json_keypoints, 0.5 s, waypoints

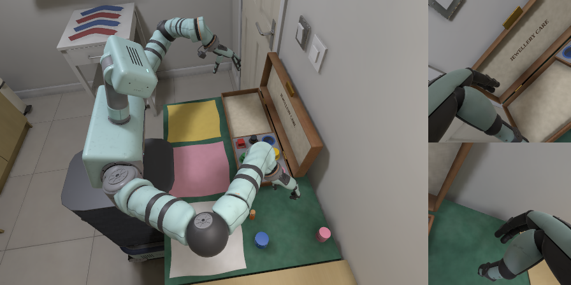R 606 -245 107, 0 1 -100, 83 -56 0, 47, tips 13 10 105, 18 69 106, 3 69 105. L 494 248 263, 0 0 -100, -100 0 0, 81, tips 13 10 103, 18 -89 104, 3 -90 105. Base. Camera 374 -582 883, 3 60 -80, 99 -13 -7
{"right": {"points": [605.8, -245.9, 226.6, 578.5, -226.4, 106.6, 633.8, -263.9, 106.6], "thumb": [12.6, 9.7, 104.9], "index": [18.0, 69.2, 105.8], "middle": [3.3, 69.0, 105.2]}, "left": {"points": [494.4, 248.2, 382.6, 443.8, 248.0, 262.7, 544.4, 248.1, 262.5], "thumb": [12.7, 10.3, 103.3], "index": [17.8, -89.0, 104.3], "middle": [3.4, -89.5, 105.2]}, "base": [0.0, 0.0, 0.000]}

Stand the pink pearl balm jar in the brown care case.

{"right": {"points": [703.7, -376.2, 210.9, 686.8, -347.4, 90.9, 721.7, -404.6, 91.0], "thumb": [12.6, 9.6, 104.9], "index": [18.0, 69.4, 105.8], "middle": [3.3, 69.1, 105.2]}, "left": {"points": [494.2, 248.3, 382.6, 443.7, 248.2, 262.7, 544.3, 248.3, 262.6]}}
